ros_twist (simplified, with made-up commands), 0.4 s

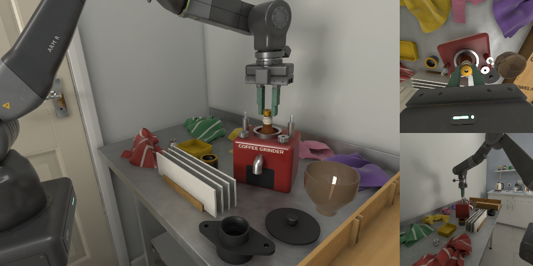R 695 -23 208, 0 0 -100, 52 -86 0, 26. Base. Camera 306 -564 396, 31 88 -35, 93 -36 -7

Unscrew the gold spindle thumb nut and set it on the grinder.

twist: {linear: {x: 0.000, y: 0.000, z: 0.000}, angular: {x: 0.00, y: 0.00, z: 2.25}}
gripper: {position: 0.016}
cmd_vel: {linear: {x: 0.000, y: 0.000}, angular: {z: 0.000}}
